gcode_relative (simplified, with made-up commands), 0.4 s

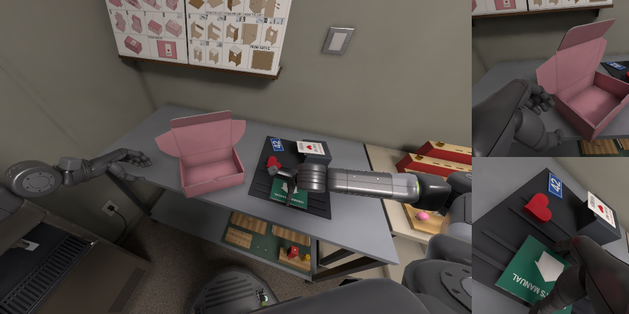R 371 -299 832, -9 5 -99, 85 -51 -10, 96, tips 16 -12 123, 21 106 124, 4 106 126, -13 107 122, -27 102 104. L 466 208 972, 0 -59 -81, -96 24 -17, 41, tips 15 -19 124, 21 -75 125, 4 -75 125, -13 -75 121, -28 -77 109. Base. Head -12 44. Camera 92 -17 1381, 67 -15 -73, -21 -98 1

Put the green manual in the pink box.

T1 G91 G1 X-1.3 Y0.3 Z-4.4 A-2.3 B-4.0 C0.0 S95.7
T2 G91 G1 X0.0 Y0.0 Z0.0 A0.0 B0.0 C0.0 S40.8
